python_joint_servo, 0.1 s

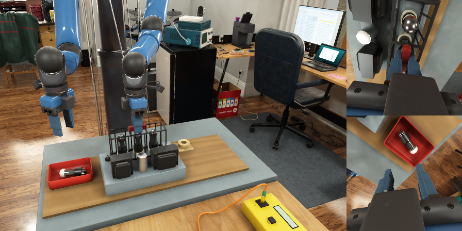R joints 12 24 86 0 -110 -58, 559 -315 192, 0 1 -100, 73 -69 -1, 46. L joints -30 47 40 0 -88 -64, 606 -86 169, 0 0 -100, -100 6 0, 14. Torso joints 817. Base. Camera 1378 -296 634, -81 36 -46, 40 92 2
right.servo_j([0.207, 0.412, 1.500, 0.005, -1.916, -1.021])
right.gripper.move(0.046)
left.servo_j([-0.519, 0.827, 0.702, 0.003, -1.530, -1.110])
left.gripper.move(0.014)
torso.move(0.817)
base.move(0.000, 0.000, 0.000)

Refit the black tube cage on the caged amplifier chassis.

left.servo_j([-0.519, 0.826, 0.699, 0.002, -1.526, -1.110])
left.gripper.move(0.025)
